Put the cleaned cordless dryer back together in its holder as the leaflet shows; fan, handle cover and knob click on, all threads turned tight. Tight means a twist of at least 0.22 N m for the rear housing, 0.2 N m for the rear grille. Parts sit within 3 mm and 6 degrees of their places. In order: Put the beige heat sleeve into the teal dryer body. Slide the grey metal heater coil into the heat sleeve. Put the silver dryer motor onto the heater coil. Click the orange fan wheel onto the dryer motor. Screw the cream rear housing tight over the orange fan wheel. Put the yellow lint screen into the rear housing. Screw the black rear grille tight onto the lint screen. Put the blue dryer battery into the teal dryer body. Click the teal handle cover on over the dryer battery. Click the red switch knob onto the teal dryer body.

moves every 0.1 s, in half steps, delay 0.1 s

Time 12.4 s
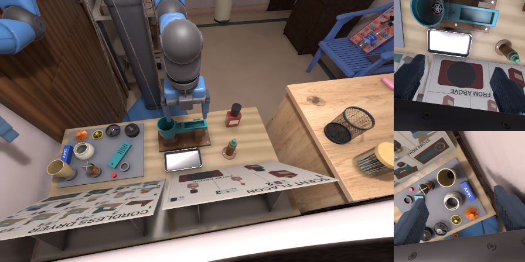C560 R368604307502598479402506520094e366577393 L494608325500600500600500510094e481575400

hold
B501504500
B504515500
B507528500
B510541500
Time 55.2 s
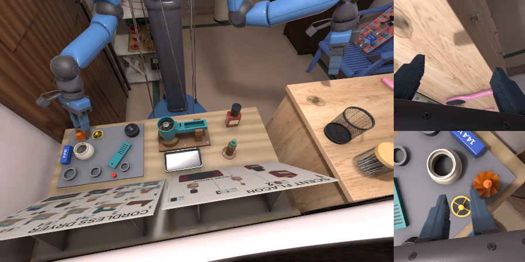C560 R387649340483591463412503548031e416590440 L630608383537591479553497584094e544586431

R439542502500508504500
R463532503500506504500
R484516501
R496504500
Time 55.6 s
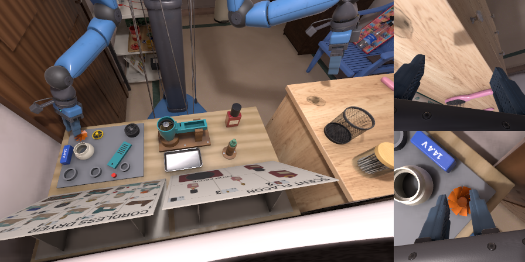C560 R375658341479591465415500553031e415590436 L630607383537590479553497584094e544586431

hold
R500500500
hold
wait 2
R499498497
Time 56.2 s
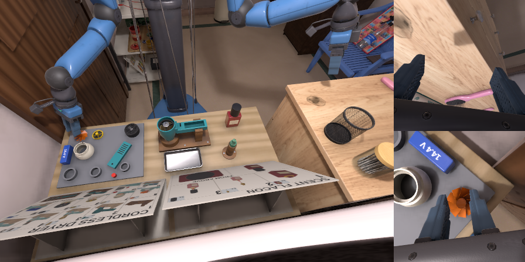C560 R375658341478591465415500553031e415590435 L630607383537590479553497584094e544586431

hold
R500500500
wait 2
R500510500
R502522501
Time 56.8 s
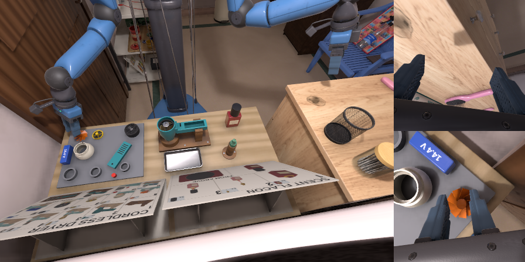C560 R375658341478591465415500553031e415590435 L630608383537590479553497584094e544586431

R500526500
R500524500
R500518500
R500512500
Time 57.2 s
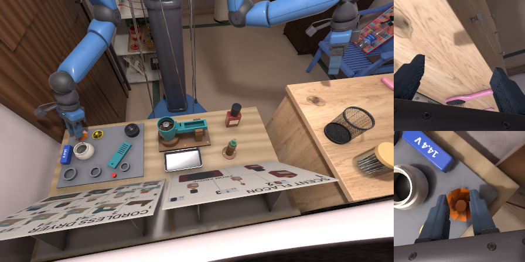C560 R375663341478591465415500553031e415590434 L630608383537590479553497584094e544586431

R500506500
hold
hold
R499500502500500500469
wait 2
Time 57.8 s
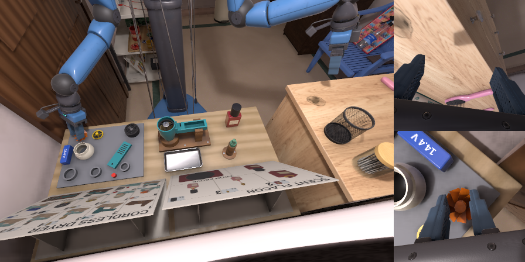C560 R375665341478591465415500553031e414590434 L630608383537590479553497584094e544586431

R500498500
hold
hold
hold
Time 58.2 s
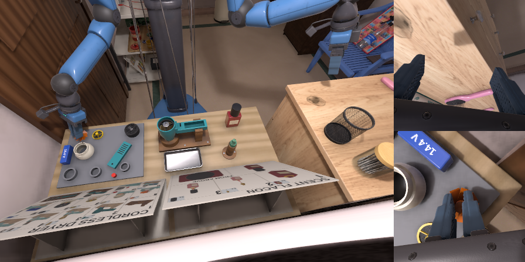C560 R375665341478591465415500553015e414590434 L630608383537590479553497584094e544586431

R500500500
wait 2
R500490500
R503476499
R518464500500498500500
R538454500500496500500
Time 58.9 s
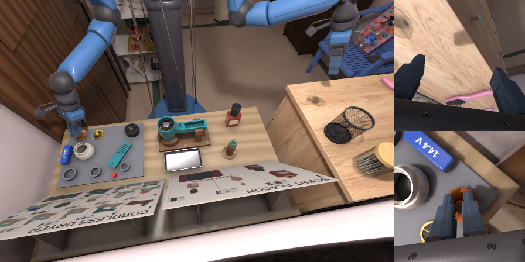C560 R376661340478591465415500553015e415590434 L630607383537590479553497584094e544586431

R563448497500492500500
R582448495500490500500
R593454495501488498500
R598458494501484498500
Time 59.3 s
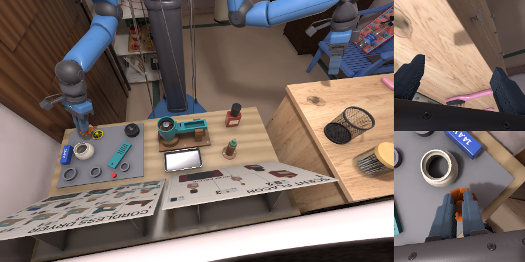C560 R391650340480591463412500548015e415590439 L630608383537590479553497584094e544586431

R601460493501482498500
R600462494500480500500
R601464493500476500500
R603466494501476498500
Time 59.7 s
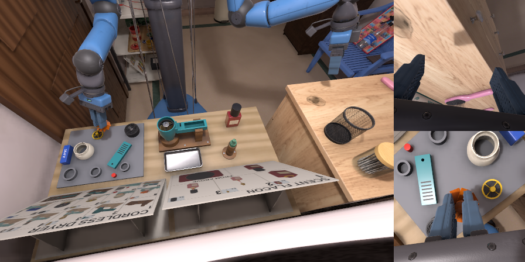C560 R413641339485591461406499535015e413589441 L630608383537590479553497584094e544586431

R603468494501476498500
R605468494501476498500
R605470493499478497500
R605472493499478497500
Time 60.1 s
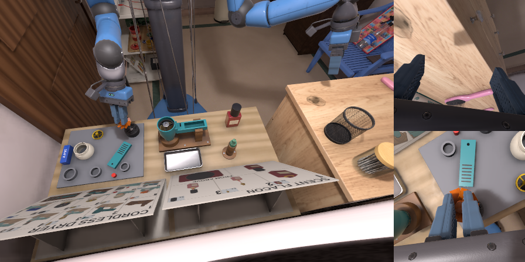C560 R436634337492591459402499517015e412590437 L630607383537590479553497584094e544586431

R605474493501482498500
R605476494500484500500
R603480494500488500500
R594486494501490498500
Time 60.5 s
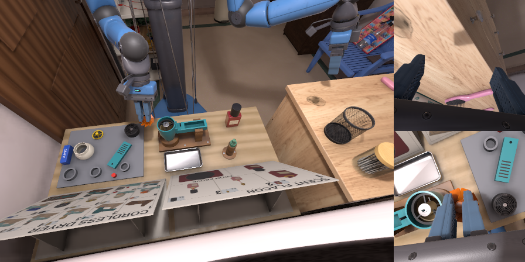C560 R459628336497591458400499504015e416590428 L630607383537590479553497584094e544586431

R571498496
R546506497501496498500
R521504499
R504500500
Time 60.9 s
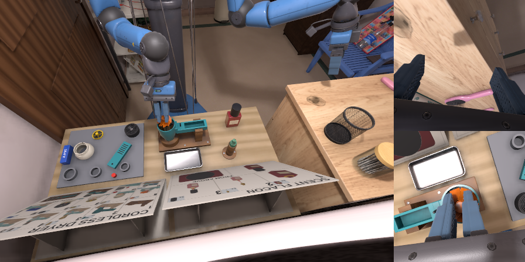C560 R473628335500591458400500500015e423589421 L630608383537591479553497584094e544586431

R499500502
hold
hold
hold
R500502500
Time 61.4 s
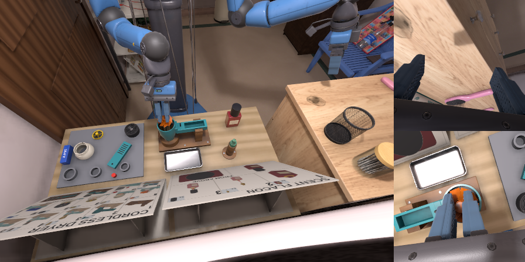C560 R473628335500591458400500500015e423589421 L630607383537590479553497584094e544586431

R500506500
R499508502
R499510502
R500510500
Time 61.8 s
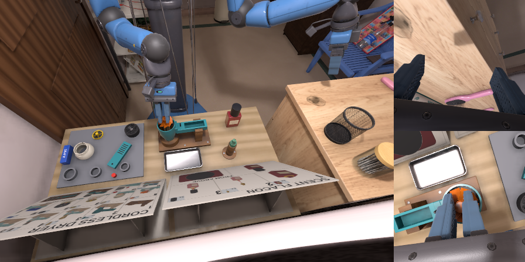C560 R473629336500591459400500500015e423589421 L630608383537590479553497584094e544586431

R500508500
R500508500
R500510500
R500508500
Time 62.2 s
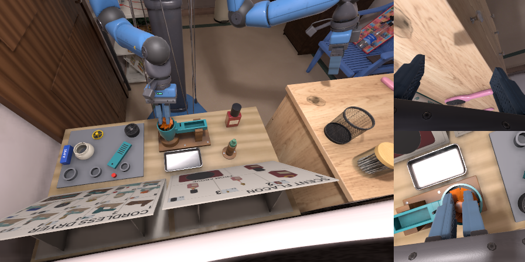C560 R473631336500591459400500500015e423589421 L630608383537590479553497584094e544586431

R500506500
R500506500
R500510500
R500512500
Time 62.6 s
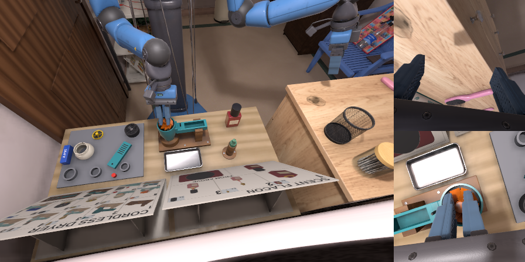C560 R473633336500591458400500500015e423589421 L630607383537590479553497584094e544586431

R500514500
R500518500
R500520500
R500522500
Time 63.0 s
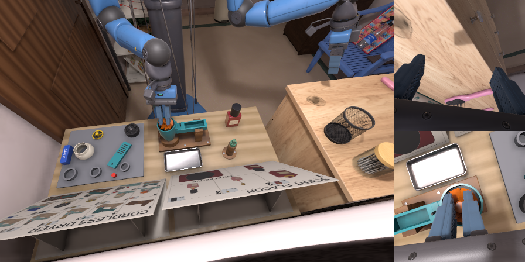C560 R473633336500591458400500500015e423589421 L630607384537590479553498584094e544586431

hold
R500520500
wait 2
R500510500
R500502500504498502512
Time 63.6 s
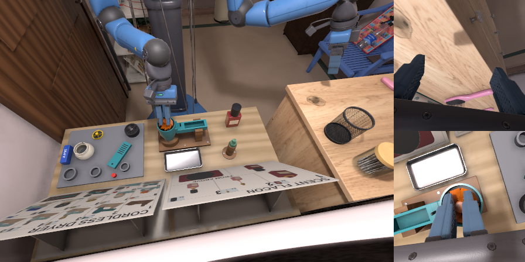C560 R473633336500590457400500500015e423589422 L630607384537590479553498584094e544586431

R500500500
hold
hold
hold
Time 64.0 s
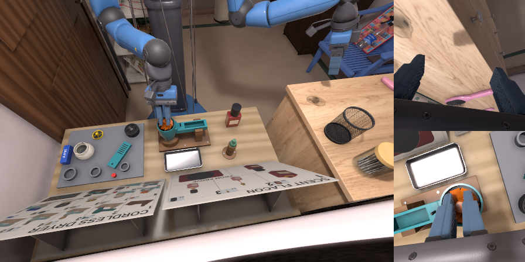C560 R473633335500591459400499499017e423589421 L630608383537591479553497584094e544586431

hold
hold
hold
R500484500
R496470500498502499540
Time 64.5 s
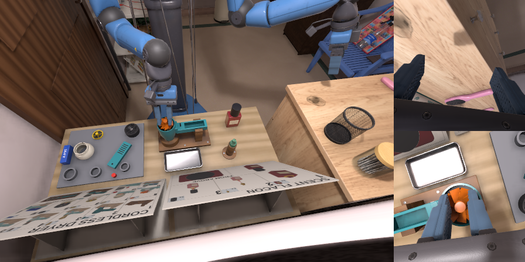C560 R473633336500591459400499499027e423589421 L630607383537590479553497584094e544586431

R477466498498504499500
R450472494499506502500
R426484489498508504500
R408498485497510501500
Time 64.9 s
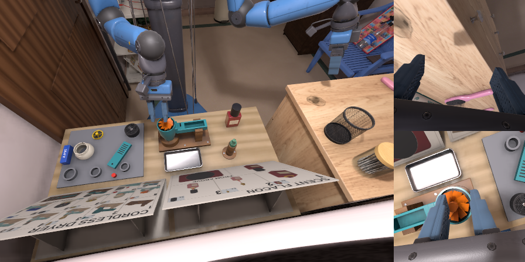C560 R467626335499591458400499502039e421589422 L630608383537591479553497584094e544586431

R401508484496512498500
R402514487496514498500
R402518487497516496500
R402520487499518493500
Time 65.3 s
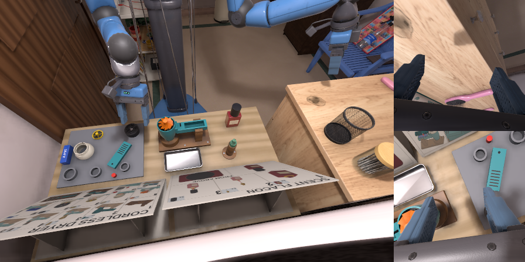C560 R449627332496590457400500510067e416590428 L630607383537591479553497584094e544586431

R404524488502520492500
R407526487507520490500
R411528487516518490500
R414528486524518491500
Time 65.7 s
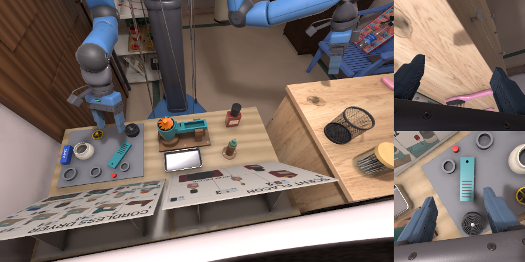C560 R425633329496591459403507525067e414590431 L630607383537590479553497584094e544586431

R417530487528516491500
R423530490530514492500
R424534488529512494500
R422538487529512494500
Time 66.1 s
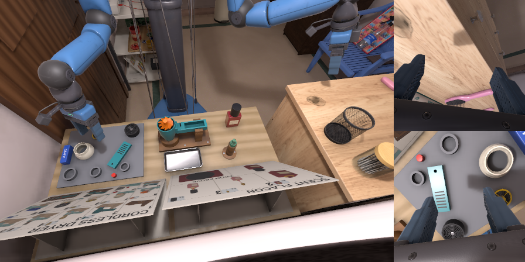C560 R409639326498597476407508537067e413589418 L630608383537590479553497584094e544586431

R425544491525510499500
R435546491519508502500
R459542494510506502500
R479530497504504502500
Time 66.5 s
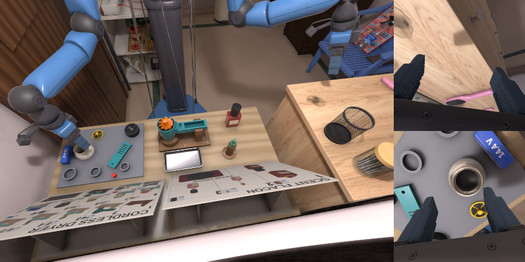C560 R390649323500600498411501546067e407585402 L630607383537590479553497584094e544586431

R493516501
hold
R500500500
hold
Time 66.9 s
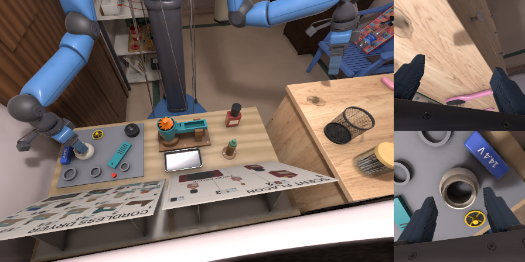C560 R388654323500600500412500548067e406584400 L630608383537590479553497584094e544586431

R500502500
R500512500
R502522501
R502524501
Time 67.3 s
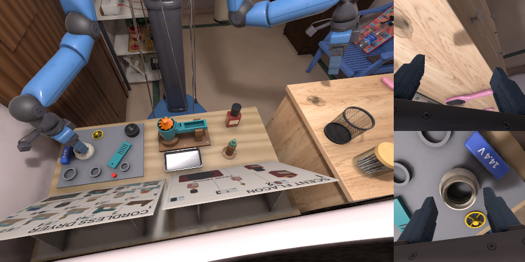C560 R388655323500600500412500548067e406584400 L630607383537590479553497584094e544586431

R500522500
R500518500
R500512500
hold
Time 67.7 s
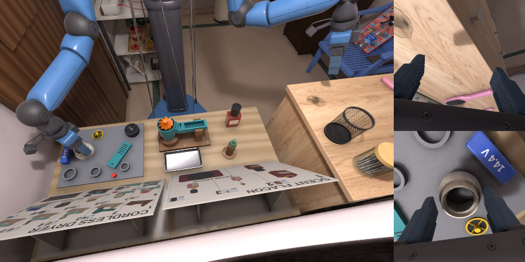C560 R388660323500600500412500548067e406583399 L630608383537590479553497584094e544586431

hold
R500500500500500500460
R499500502500500500460
R500500500500500500460
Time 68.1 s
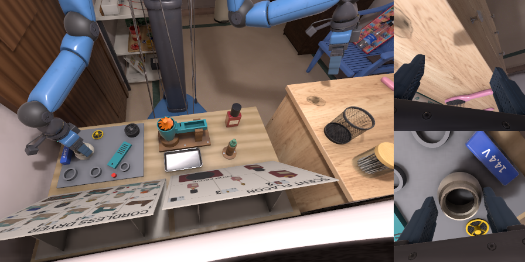C560 R388661323500600500412500548064e406583398 L630608383537590479553497584094e544586431

R500500500500500500460
R500500500500500500490
R500500500500500500490
R500500500500500500490
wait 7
R500494500
R500486500
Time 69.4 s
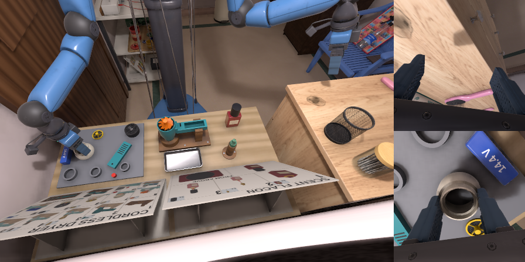C560 R388661323500600500412500548051e406583398 L630608383537590479553497584094e544586431

R500476500
R504466502
R518452504497496501500
R538442509493492501500
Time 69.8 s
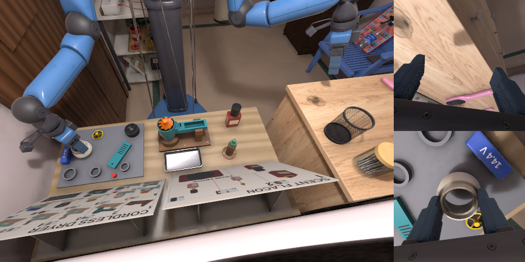C560 R388654323500600499412500547051e406584400 L630607383537590479553497584094e544586431

R561440516486488502500
R579440520479486501500
R586444523473484501500
R585450525471480501500
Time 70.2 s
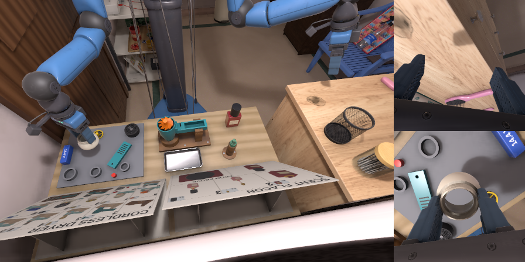C560 R403641326498599486408504539051e411587412 L630608383537590479553497584094e544586431

R586454523471478501500
R587456522472476498500
R590456521479470499500
R595454519487466500500
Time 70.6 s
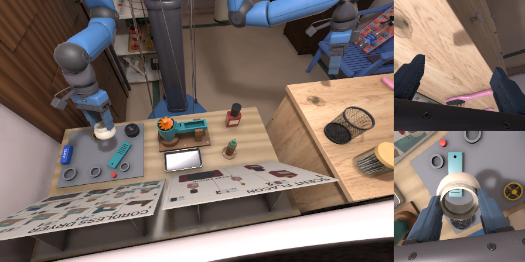C560 R422631332502594466403510520051e414590429 L630607383537590479553497584094e544586431

R599454516497466501500
R600456514508466502500
R599458510518468504500
R600460508522472506500
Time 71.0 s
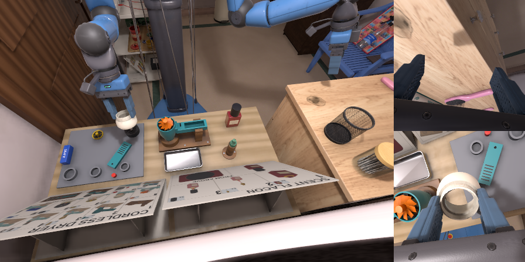C560 R443621336509594467400508495051e415590429 L630607383537590479553497584094e544586431

R602464509523474509500
R601474511523478509500
R587506508521482508500
R568538506520484509500
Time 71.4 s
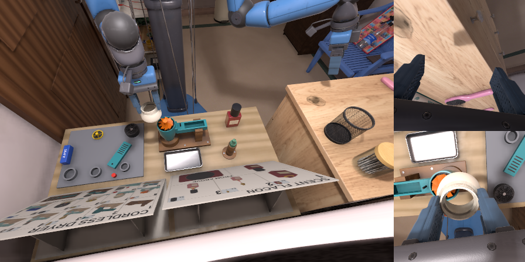C560 R465614337507599485403504478051e424587413 L630608383537590479553497584094e544586431

R541552502517488510500
R514550498514494509500
R502534496511498505500
R501516498505498503500
